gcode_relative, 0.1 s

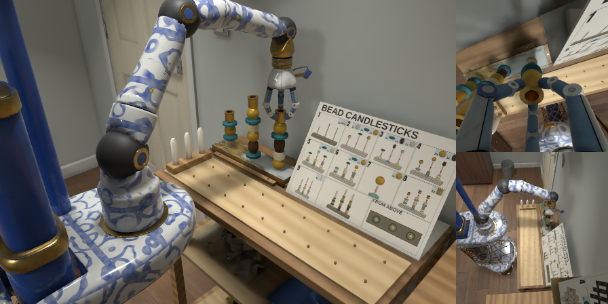R 595 6 229, 0 0 -100, -76 -64 0, 28, tips 0 -23 146, 20 9 146, -18 12 146. Base. Camera -252 -702 688, 58 66 -47, 74 -67 -4

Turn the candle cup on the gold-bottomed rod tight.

G91 G1 X-0.1 Y0.0 Z0.4 A0.0 B0.0 C0.0 S13.2
M100 (thumb) 0.0 -3.0 2.2
M100 (index) 3.7 -0.6 2.9
M100 (middle) -0.7 4.4 2.5
